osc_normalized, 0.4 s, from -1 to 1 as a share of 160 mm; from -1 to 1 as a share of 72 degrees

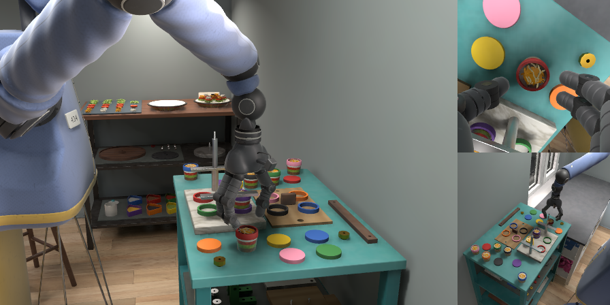R 590 -280 91, -1 1 -100, -85 -53 0, 64, tips 0 -44 176, 15 42 178, -15 42 178. Base. Camera 454 -1282 530, 9 96 -27, 100 -9 0

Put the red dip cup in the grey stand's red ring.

[0.003, 0.000, -0.027, -0.002, -0.001, 0.002, 0.16, 0.000, 0.000, 0.000, 0.000, 0.000, 0.000, 0.000, 0.000, 0.000, 0.000, 0.000, 0.000]
